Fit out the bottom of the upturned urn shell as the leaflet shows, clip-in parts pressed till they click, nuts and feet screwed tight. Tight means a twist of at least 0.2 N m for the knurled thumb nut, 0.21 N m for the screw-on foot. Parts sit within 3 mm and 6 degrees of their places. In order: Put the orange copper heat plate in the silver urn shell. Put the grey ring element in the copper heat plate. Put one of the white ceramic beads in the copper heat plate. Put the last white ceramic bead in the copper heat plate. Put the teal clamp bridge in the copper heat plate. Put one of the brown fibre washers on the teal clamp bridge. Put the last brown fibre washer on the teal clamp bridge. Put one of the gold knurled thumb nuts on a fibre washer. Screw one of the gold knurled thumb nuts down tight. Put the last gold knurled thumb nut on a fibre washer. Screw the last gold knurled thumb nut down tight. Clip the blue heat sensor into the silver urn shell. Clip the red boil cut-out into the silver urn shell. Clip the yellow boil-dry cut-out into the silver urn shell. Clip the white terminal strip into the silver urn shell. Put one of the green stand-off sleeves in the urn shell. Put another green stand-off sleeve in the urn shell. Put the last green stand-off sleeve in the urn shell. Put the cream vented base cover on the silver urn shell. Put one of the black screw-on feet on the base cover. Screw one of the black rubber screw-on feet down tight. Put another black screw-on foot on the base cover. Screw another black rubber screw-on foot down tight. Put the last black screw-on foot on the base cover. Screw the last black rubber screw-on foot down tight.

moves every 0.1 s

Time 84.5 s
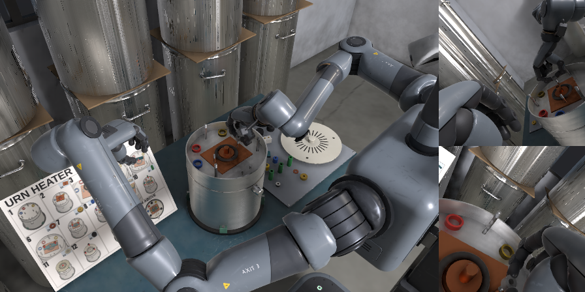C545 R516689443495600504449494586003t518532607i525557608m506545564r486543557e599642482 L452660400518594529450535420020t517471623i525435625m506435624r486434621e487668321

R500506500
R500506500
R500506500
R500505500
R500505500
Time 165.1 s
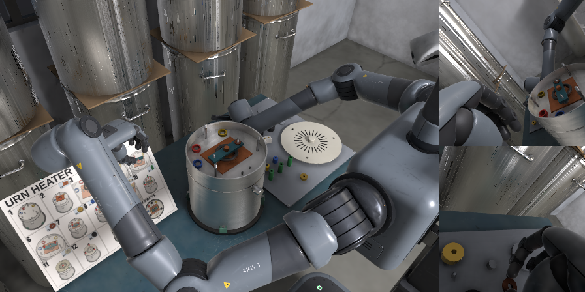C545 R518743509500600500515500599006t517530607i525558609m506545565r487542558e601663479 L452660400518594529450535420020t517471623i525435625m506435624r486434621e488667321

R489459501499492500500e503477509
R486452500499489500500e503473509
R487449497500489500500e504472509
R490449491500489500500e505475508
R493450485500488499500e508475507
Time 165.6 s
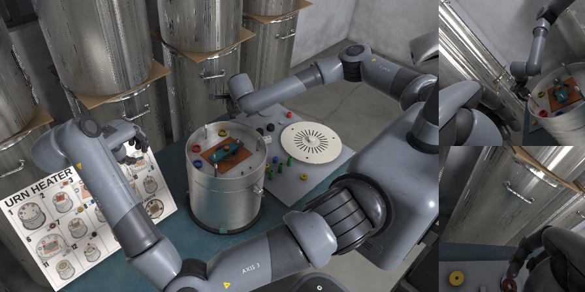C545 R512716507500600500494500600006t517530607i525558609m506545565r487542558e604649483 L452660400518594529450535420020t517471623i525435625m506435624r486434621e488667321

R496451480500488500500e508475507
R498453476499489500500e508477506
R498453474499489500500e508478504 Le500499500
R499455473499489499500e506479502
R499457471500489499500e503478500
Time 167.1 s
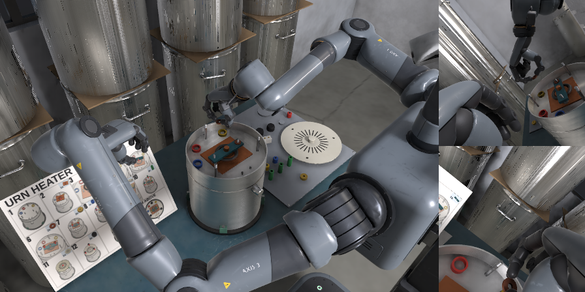C545 R501673441500600501433500574005t517530607i525558609m506545565r487542558e594627478 L452660400518594529450535420020t517471623i525435625m506435624r486434621e488667321

R489504450500489500500
R491517463499489500500
R495531479499490500500e493511496
R499531492500494500500
R501522498
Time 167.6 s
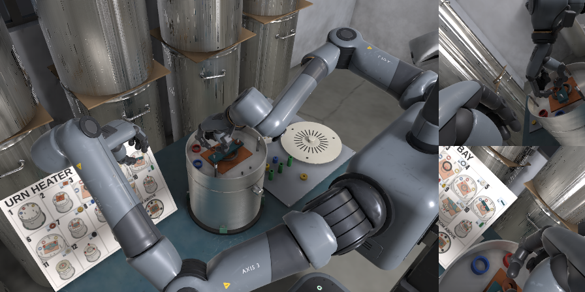C545 R497685427501600501422500563005t517530607i525558609m506545565r487542558e586631473 L452660400518594529450535420020t517471623i525435625m506435624r486434621e488667321

R501511500499499501500
R500503500
hold
hold
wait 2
R501500500501500501500
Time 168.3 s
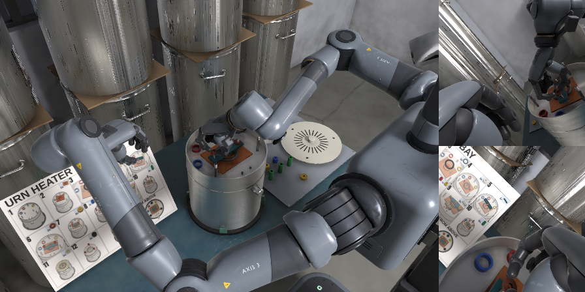C545 R497687427500600500422500562005t517530607i525558609m506545565r487542558e586633473 L452660400518594529450535420020t517471623i525435625m506435624r486434621e488667321

R501501500502501503500
R501502500503501504500
R502503500502500504500t501504499i500495497r500501499
R501505500
R500505500501500501500
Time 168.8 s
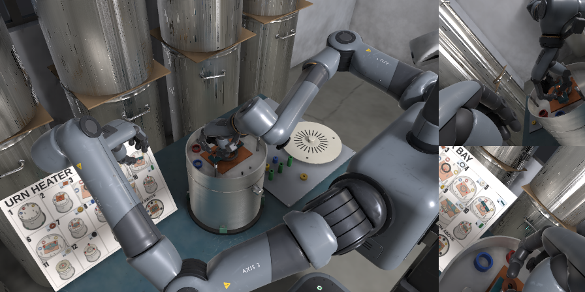C545 R498688427494600503422493563006t517529608i525558609m506545565r486543558e587634474 L452660400518594529450535420020t517471623i525435625m506435624r486434621e488667321

R500506500
R501507500
R500507501
R500506501
R500505500
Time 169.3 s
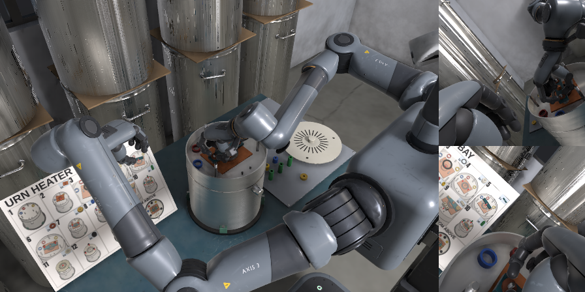C545 R498691427494600504422493563006t517529608i525558609m506545565r486543558e587635474 L452660400518594529450535420020t517471623i525435625m506435624r486434621e488667321

hold
R500500500
hold
R500500501
hold
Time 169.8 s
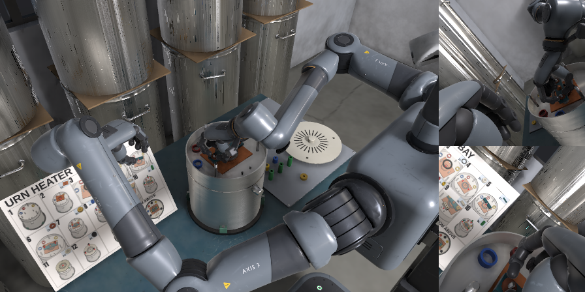C545 R498691427494600504422493563006t518529608i525558609m506545565r486543558e587635474 L452660400518594529450535420020t517471623i525435625m506435624r486434621e488667321

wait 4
R500500500
R500501500
R500503500
R500504500
hold
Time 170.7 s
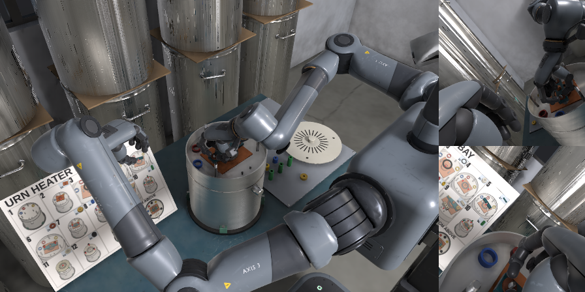C545 R498691427494600504422493563006t518530607i525558609m506545565r486543558e587636474 L453660400518594529450535420020t517471623i525435625m506435624r486434621e488667321

hold
R499500500
hold
hold
hold
R500500500
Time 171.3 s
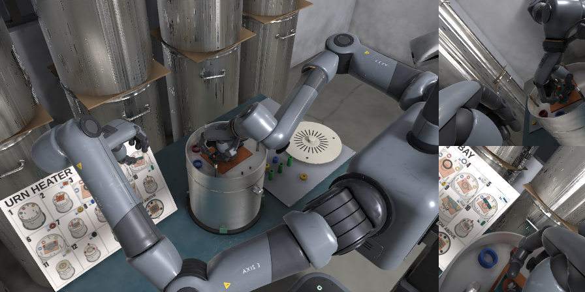C545 R498691427494600504422493563006t517529608i525558609m506545565r486543558e586636473 L452660400518594529450535420020t517471623i525435625m506435624r486434621e488667321

hold
hold
hold
Ri500496498
Rt500502499i500498499
Rt500499500i500501500
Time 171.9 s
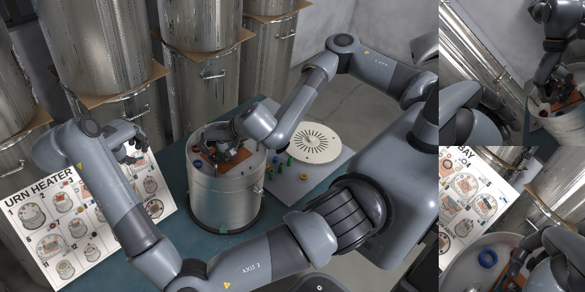C545 R498691427494600504422493563006t517529608i525558609m506545565r486543558e586636473 L452660400518594529450535420020t517471623i525435625m506435624r486434621e488667321

hold
Rt500498500i500502500
Rt500496500i501506500m500500502r500499502
Rt500495501i501507500
Rt500496500
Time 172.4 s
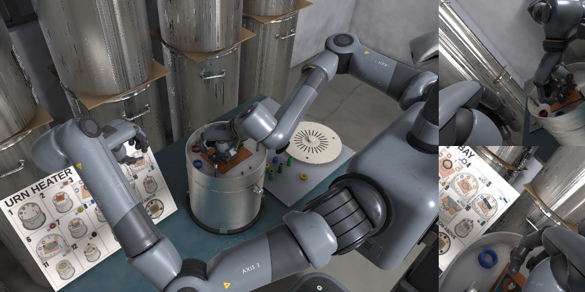C545 R497691427494600504422493563013t517525608i526564609m506545566r487542559e586636473 L452660400518594529450535420020t517471623i525435625m506435624r486434621e488667321

hold
R500494500
R500486500t500501500m500499503r500499503
R501474500t500503500m500499505r500499505
R501464500m500500506r500499505
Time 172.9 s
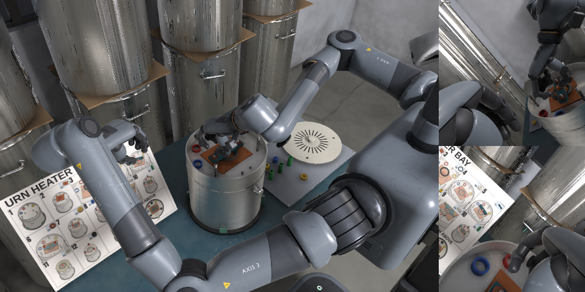C545 R498683427494600504422493563013t517525608i526566609m506544570r487541563e587633474 L452660400518594529450535420020t517471623i525435625m506435624r486434621e488667321

R501466499m500500505r500500504
R500475499e501487499
R500485500m500500502r500500502e501490499
hold
hold
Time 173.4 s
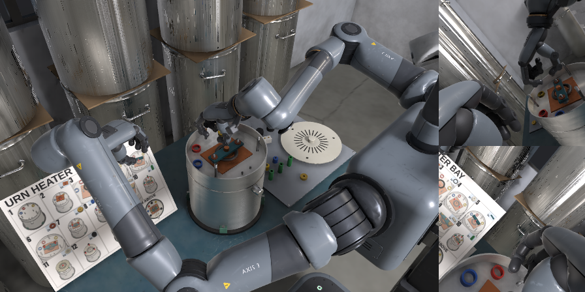C545 R498673427494600504422493563012t517527608i526566609m506544575r487540567e588628473 L452660400518594529450535420020t517471623i525435625m506435624r486434621e488667321

hold
R500500500
Rt500499502i500502503m500500502
Rt499491510i501512512m500502516
Rt499477516i502527516m500517537
Rt500466512i503531511m500548546
Ri502525503m500559533
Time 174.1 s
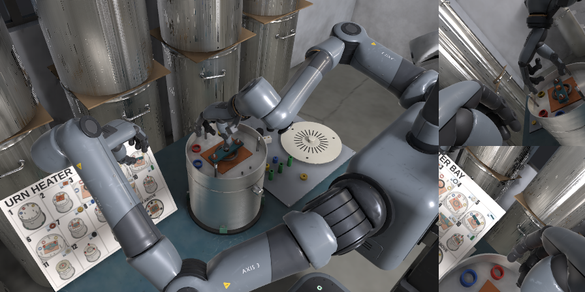C545 R498673427494600504422493563067t516500623i528596625m506571619r487540567e587627473 L452660400518594529450535420020t517471623i525435625m506435624r486434621e488667321

Rt501482499m500542513
Rm500522501
Rt500495499i500503499m500509499
Rm500506500
Rt500499500
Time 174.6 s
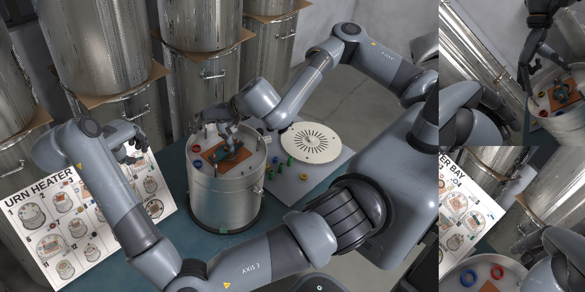C545 R498673427494600504422493563096t517487622i529606623m506607625r487540567e587627473 L452660400518594529450535420020t517471623i525435625m506435624r486434621e488667321

hold
Rt500501500i500497501m500499500
R506500505500501500500t500506502i499489501m500493500
R514500512499503500500t500511502i498484501m500488500
R525500521499505500500t500514501i499487500m500488500
R536500529499507499500t500513500i499488500m500488500
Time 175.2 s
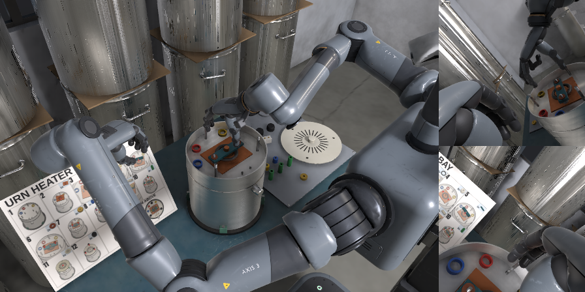C545 R506673434494600503426493567077t517500624i528590624m506595625r487540567e593628477 L452660400519594529450535420020t517471623i525435625m506435624r486434621e488667321

R541500534499508499500t500510499i499487500m500488500e539498522
R542500535500509499500t500511500i499487500m500488500
R543502536500510499500t500513500i499488500m500488500
R542506535499510499500t500513500i500495500m500488500
R540514535499510498500t500511500i500496500m500490500e545503511
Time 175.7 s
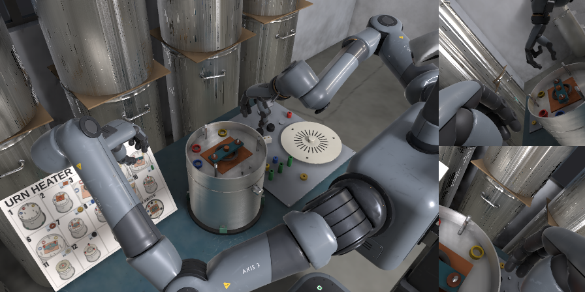C545 R529675453495600503439495579042t517517623i526574625m506577625r487540567e617629488 L452660400519594529450535420020t517471623i525435625m506435624r486434621e488667321

R538521534500510498500t500502500i500498500m500499500r500500499
R533529531500510499500t500498500i500499500m500499500
R528537528499510499500t500502500i500499500m500498500r500499500
R524543524499510499500t500503500i500499500r500499500
R521546521500510499500t500501500i500499500m500499500r500500501e517517501
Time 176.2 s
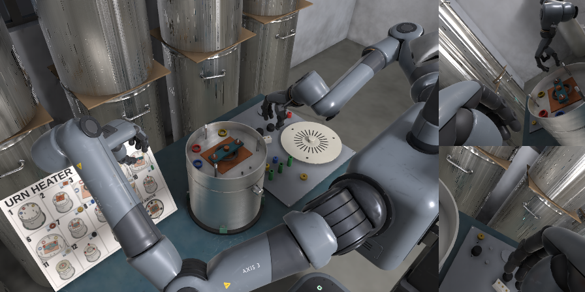C545 R545695468497600502455497589035t517520624i526572625m506573625r487540566e637636490 L452660400518594529450535420020t517471623i525435625m506435624r486434621e488667321

R522548516500510499500t500501500m500499500e513516500
R525547510500510499500t500501500
R529545502499510499500
R532543494499510499500i500501500
R534540486500509499500
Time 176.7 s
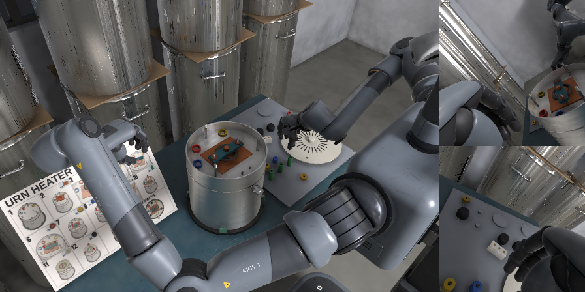C545 R560720470499600501473499596034t517521624i526572625m506572625r487540567e644647489 L452660400518594529450535420020t517471623i525435625m506435624r486434621e488667321

R535536479500509499500e507521497
R535532476500509499500e509528494
R533529475500508499500e518542488
R527523478499507500500e519539486
R520516485499505500500e512522490
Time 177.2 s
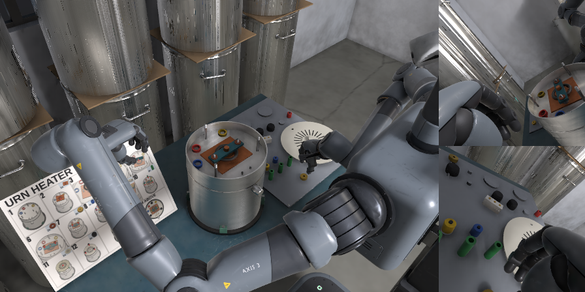C545 R577735457499600500488500599035t517521624i526572625m506572625r487540567e652664485 L452660400518594529450535420020t517471623i525435625m506435624r486434621e488667321

R511509492500502499500
R504504496
hold
hold
R499501501
R496505504
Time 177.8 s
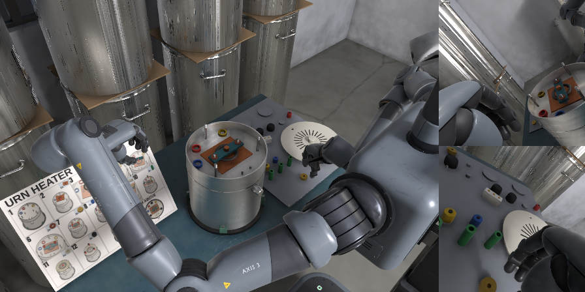C545 R579737456500600500489500599035t517521624i526572625m506572625r487540567e652667483 L452660400518594529450535420020t517471623i525435625m506435624r486434621e488667321

R492511506
R492518505
R494521504
R497519502
R500515500
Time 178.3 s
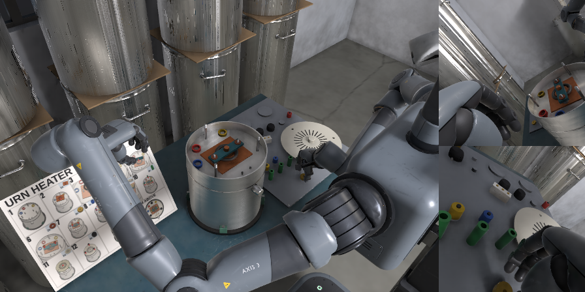C545 R575746458501600500489500599035t517521624i526572625m506572625r487540567e650671482 L452660400518594529450535420020t517471623i525435625m506435624r486434621e488667321

R501508500
R500502500
hold
Rt500503500i500498500m500497500
Rt500505500i500495500m500495500
Rm500495500
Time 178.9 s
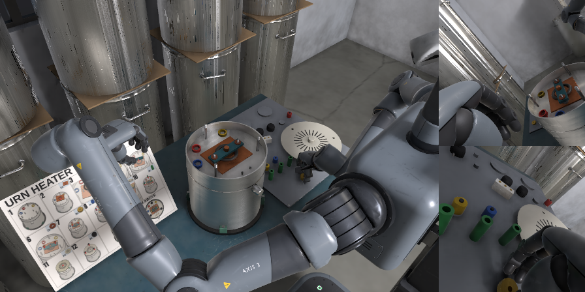C545 R576748458500600500489500599028t517524624i526569625m506569625r487540567e650672482 L452660400518594529450535420020t517471623i525435625m506435624r486434621e488667321

Rt500505500i500495500m500495500
Rt500504500i500495500m500495500
Rt500504500i500495500m500495500
Rt500504500i500495500m500495500
Rt500501500i500499500m500499500
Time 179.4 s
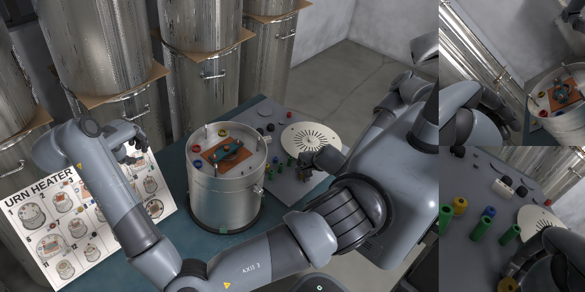C545 R576748458500600500489500599020t517527624i525564625m506563625r487540567e650672482 L452660400518594529450535420020t517471623i525435625m506435624r486434621e488667321

Rt500505499i500498499m500498499r500500499
Rt501509498i500497499m500497498r500500497
Rt501512497i500495499m500496498
Rt501511497i500495499m500496498r500500497
Rt501511497i499494498m500494498r500500497
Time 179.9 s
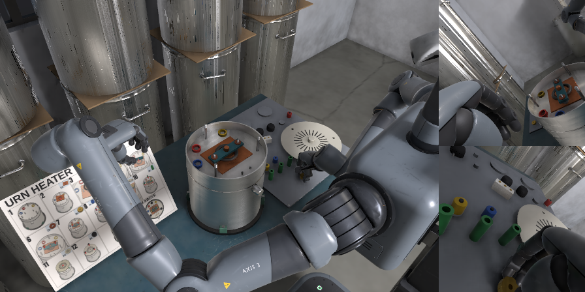C545 R576748458500600500489500599018t517529624i525564625m506563624r487540564e650672482 L452660400518594529450535420020t517471623i525435625m506435624r486434621e488667321

Rr500500497
Rr500500497
R500498500m500495498r500500497
R500491500e499494503
R498481501r500501497e500490505
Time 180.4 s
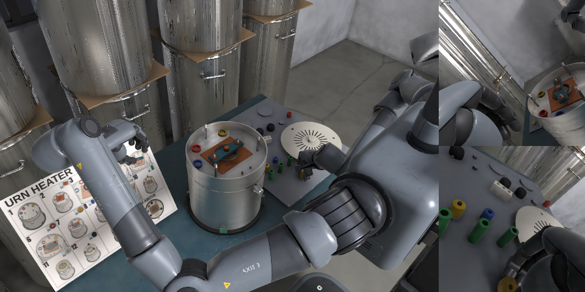C545 R575745458500600500489500599017t517529624i525564624m506562625r487540559e650671483 L452660400518594529450535420020t517471623i525435625m506435624r486434621e488667321

R492472505500498500500e500486506
R485466511500496500500e499482507
R476467519500493500500r500501499e495478508
R469470524500491500500e492476509
R466471525500490500500
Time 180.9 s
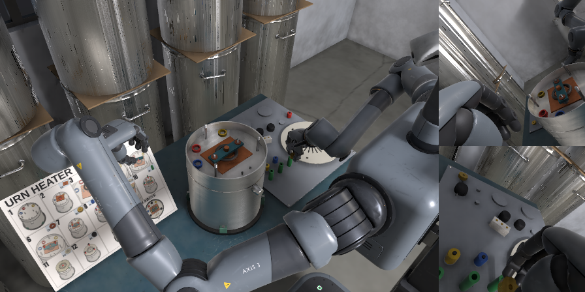C545 R564728468500600500477500597017t517529624i525564624m506562624r487542557e648661487 L452660400518594529450535420020t517471623i525435625m506435624r486434621e488667321

R466469523500489500500
R468465517499489500500
R469461511500489501500
R472458502500488501500e488480504
R476456494500489500500e487478504
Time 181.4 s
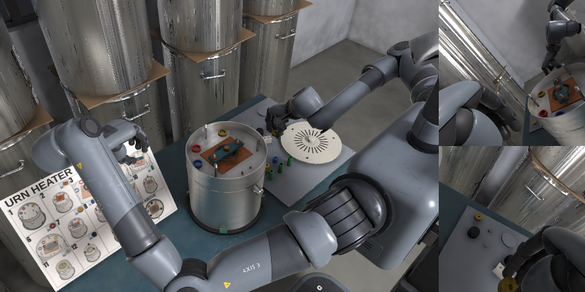C545 R547708474500600500456500590017t517529623i525564624m506562624r487542557e642650489 L452660400518594529450535420020t517471623i525435625m506435624r486434621e488667321

R480455487500489500500e487479503
R482455482500489501500e486481502
R483456480500490501500
R482458478500490500500
R478464474500489500500
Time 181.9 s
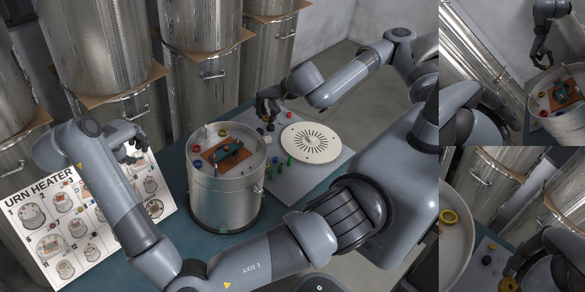C545 R537684463500600500439500579017t517529623i525564624m506562624r487542557e633640490 L452660400518594529450535420020t517471623i525435625m506435624r486434621e488667321

R473472470500489500500
R468482466500489500500e461493496
R466491465500489500500e459494492
R467499466500489500500
R471504469499491500500
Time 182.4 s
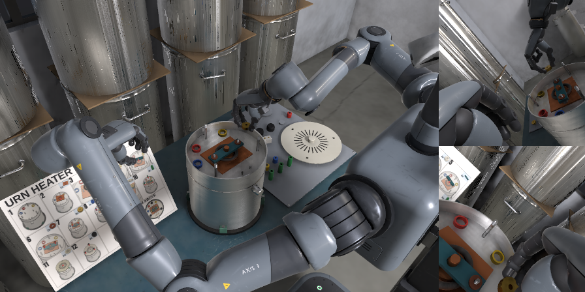C545 R519678445501600500424500565017t517529623i525564624m506562624r487542557e612637487 L452660400518594529450535420020t517471623i525435625m506435624r486434621e488667321

R481509481499495501500
R493513492500498501500
R499509498
hold
hold
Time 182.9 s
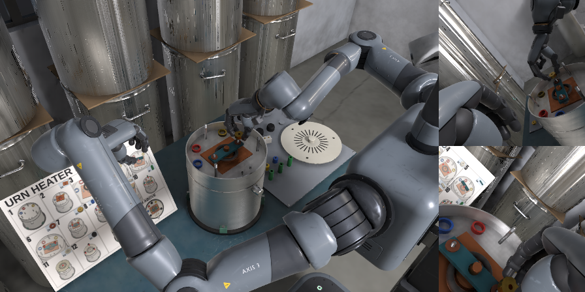C545 R515682441500600500422500562017t517529624i525564624m506562624r487542557e606639485 L452660400518594529450535420020t517471623i525435625m506435624r486434621e488667321

hold
R500501500
R500503501
R500504501
R500505500
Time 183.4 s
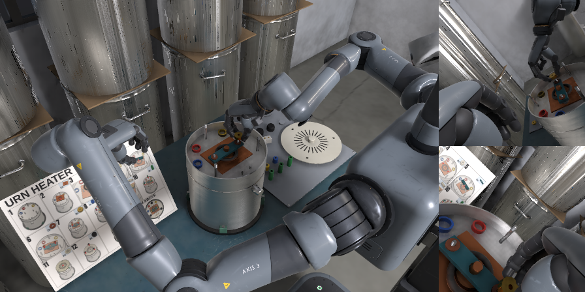C545 R515683441500600500422500562017t517529624i525564624m506562624r487542557e606640485 L452660400518594529450535420020t517471623i525435625m506435624r486434621e488667321

R500506499
R500505500
R500505500
R500505500
Rt499510497r500501499
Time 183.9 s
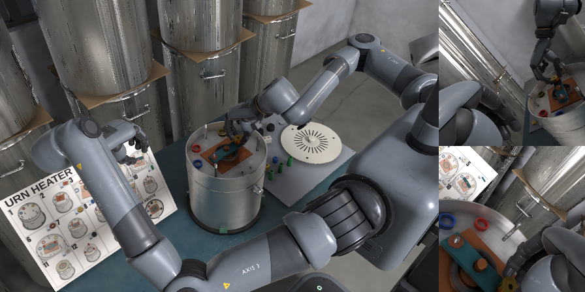C545 R515685441500600500422500562017t517529623i525564624m506562624r487542557e606641485 L452660400518594529450535420020t517471623i525435625m506435624r486434621e488667321

hold
hold
R500500500500507500500
R500499500500515500500e487498494
R500499500500522500500
R501499499500528500500t501508498i500496499m500497499e477490488 Le500499500
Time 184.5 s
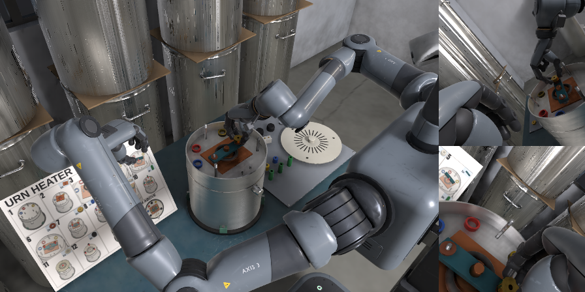C545 R515685441500600500436500577018t515529623i525564624m506562624r486543556e601641483 L452660400518594529450535420020t517471623i525435625m506435624r486434621e488667321

R501498499500530500500r500500501e476475485
R501498499501528500500t502506499m500497499e478467484
R501498500501512499500t500502500i500499500m500499500r500499500e490473491
R501499500500491500500t500499500i500500499m500500499r500500499
R501499500499469500500t500499500i500501500m500501500e525494515
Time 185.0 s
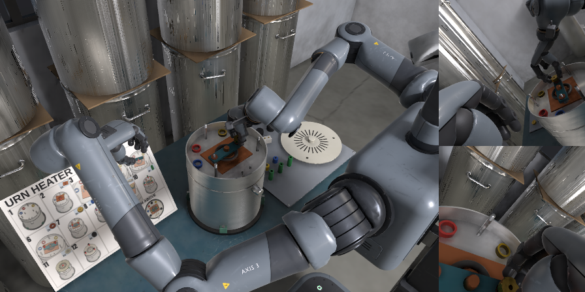C545 R515685441500600501460500592020t516528624i525565625m506563625r486543556e594630478 L452660400519594529450535420020t517471623i525435625m506435624r486434621e488667321

R500500501499453500500t500498500i500501500m500502500
R500500501499446500500t500497500i500502500m500502500e545500521
R500500500499447500500t500496500i500503500m500504500
R499499500499460501500
R498499500499472501500t500498500i500502500m500504500r500499504
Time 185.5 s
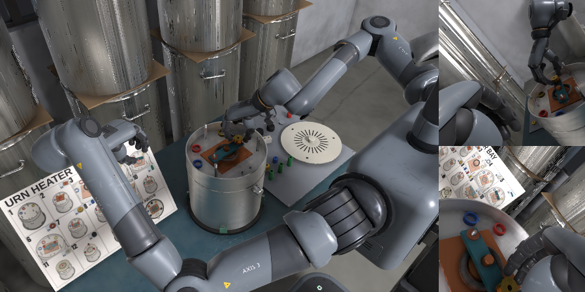C545 R515685441500600500404500528027t516524624i525568624m506567625r486543556e614630487 L452660400518594529450535420020t517471623i525435625m506435624r486434621e488667321

R498500499499468500500t501500500i500502500r500499505e514496503
R499500500499459500500r500499505
R500499501499456501500r500499505
R500499500499457501500r500499505
R499499500499458500500r500499504
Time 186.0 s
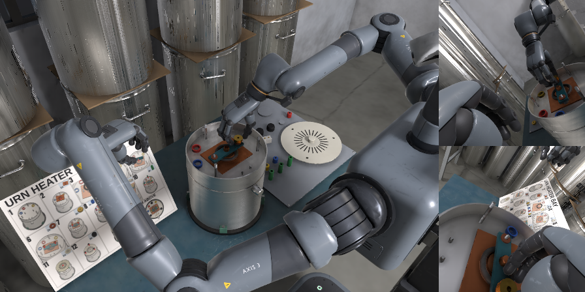C545 R514685441500600501410500456030t517523624i526570624m506570625r487541563e618628488 L452660400518594529450535420020t517471623i525435625m506435624r486434621e488667321

R499499499499458500500r500499503
R499499498500455500500
R500499498500453499500
R500500499499452499500i500495500m500494500r500500501e461516486
R500500499499452499500i499490500m500489500
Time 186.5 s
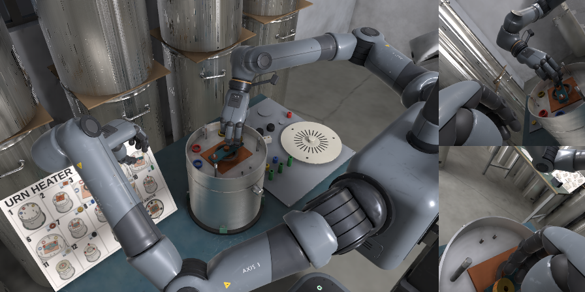C545 R514685441499600500475500403029t517523624i526569624m506569625r487540566e604637484 L452660400518594529450535420020t517471623i525435625m506435624r486434621e488666321

R501500498500463499500i499491500m500492500
R501500498500482499500t500507499i500500499m500500499r500500499
R501499500t501512498i500501499m500501499r500500497
Rt501511498
Rt501507499m500500499r500500497
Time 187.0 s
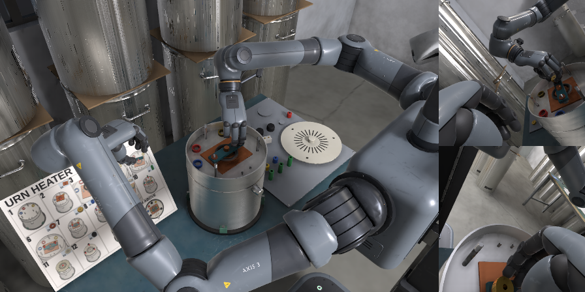C545 R514685441500600499508499400020t516527623i525565624m506563624r487540564e596639480 L452660401518594529450535420020t517471623i525435625m506435624r486434621e488666321

R501500498501504500500t502507499r500500497
R502499499501510500500t502508498i500497499m500500499r500500497e510495506 Le499500500
R503499500500523499500t502509498m500499500r500500497
R503500500500539499500t502510498r500500497
R503500499500550500500t503509498e541484517
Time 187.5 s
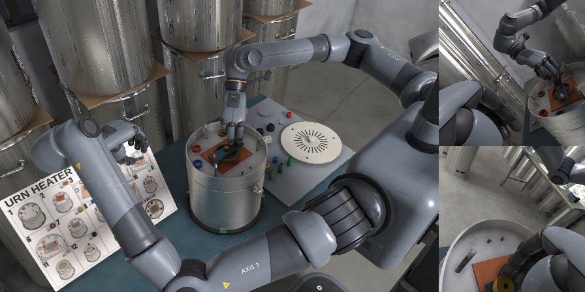C545 R514685441500600501473501404019t515528623i525565624m506562623r487540560e604637484 L452660400519594529450535420020t517471623i525435625m506435624r486434621e488666321

R502500498500553501500t503509498i500496499m500498500r500501498
R502500498500550500500r500501498e531469506
R501500498499545500500t504509498i500495499
R501500497499542501500r500501499
R501499497499541501500r500501499e507483498
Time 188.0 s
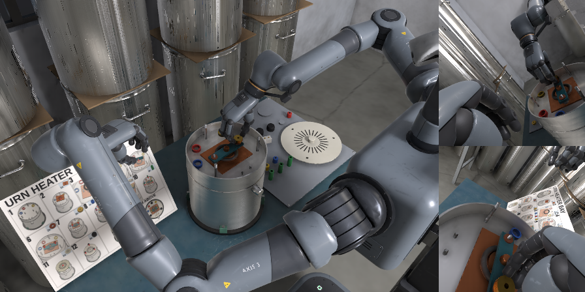C545 R515685442501600501408501461017t515529623i525565624m506560623r487541557e619624487 L452660401518594529450535420020t517471623i525435625m506435624r486434621e488666321

R500500497500539501500
R499500496500541501500r500501499
R499500497500546500500
R499500497500551500500e470496490
R498500497501553501500
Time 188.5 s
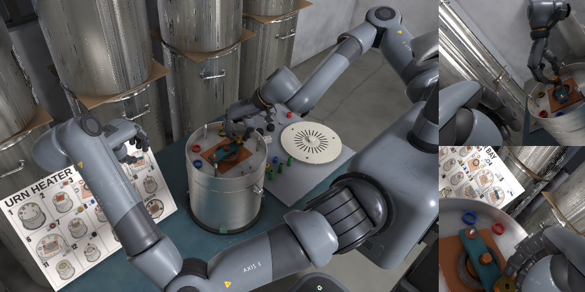C545 R515685442501600499409501542017t515529623i525564624m506560623r486543556e611621485 L453660401518594529450534420020t517471623i525435625m506435624r486434621e488666321

R497499498501553501500
R497499498501553500500t505510498e455498476
R497499499502545500500t503507499i500498500
R497499499502518500500t501502500i500499500
R497500499500490500500t500499500i500501500m500501500
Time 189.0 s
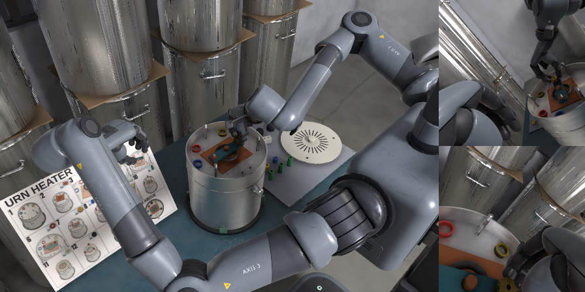C545 R515685441501600500464500593018t515528623i525564624m506562624r486543556e594621476 L452660400518594529450535420020t517471623i525435625m506435624r486434621e488667321

R498501500499468500500t500499500i500502500
R499500500499454501500t500498500i500503500m500501500e536500520
R500500500500448501500t500498500i500504500m500502500
R501500499500447501500t500498499i500502500m500503499e541503517
R501500500499447500500
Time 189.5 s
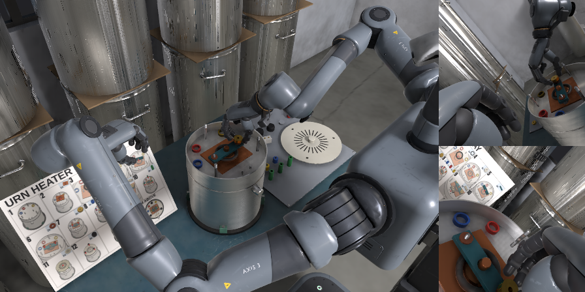C545 R514685441501600501407500537025t515524623i525568624m506564623r486543556e611622485 L452660400518594529450535420020t517471623i525435625m506435624r486434621e488666321

R501500501498450500500m500501500e527498507 L500500501
R500499501498456501500t501500500i500501500m500503501r500498504e515490501
R499499500499461501500i500502500m500504501r500499505 L500500499
R499499499499462500500t502500501m500504501r500500507
R500500499499462500500r500499506e491517502
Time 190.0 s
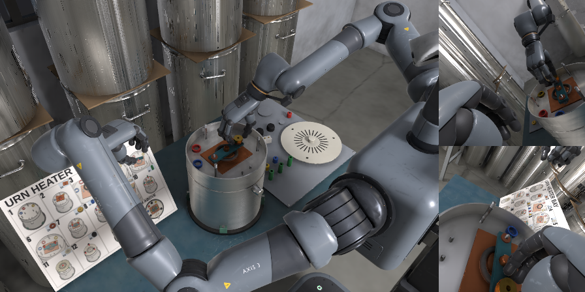C545 R515685441501600501410501456029t516524623i526569624m506569624r487542561e618620486 L452660400518594529450535420020t517471623i525435625m506435624r486434621e488667321

R500500499500462500500r500499505e488533504
R501500500500459500500
R501499500499452499500t500501500i500501500r500500502
R500499499499448499500t500507500i500496501m500494501
R500500498500448499500t500512500i499490500m500489500
